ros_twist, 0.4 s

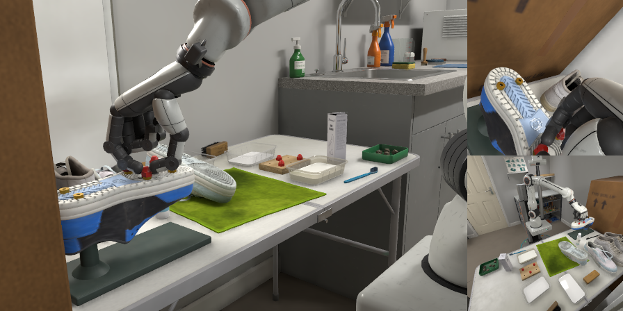R 501 322 857, 3 2 -100, 87 49 3, 1, tips 25 50 155, 27 82 157, 9 63 96, -14 59 86, -31 57 78. Base. Camera -112 767 1072, 66 -71 -24, -74 -67 -3

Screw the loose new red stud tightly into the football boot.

twist: {linear: {x: -0.005, y: -0.002, z: 0.000}, angular: {x: 0.00, y: 0.00, z: -0.85}}
gripper: {position: 0.001}
thumb: {thumb_x: 0.003, thumb_y: 0.005, thumb_z: -0.002}
index: {index_x: 0.001, index_y: -0.007, index_z: -0.004}
middle: {middle_x: 0.000, middle_y: 0.000, middle_z: -0.002}
ring: {ring_x: 0.000, ring_y: 0.000, ring_z: -0.003}
little: {little_x: 0.002, little_y: 0.000, little_z: -0.003}
cmd_vel: {linear: {x: 0.000, y: 0.000}, angular: {z: 0.000}}
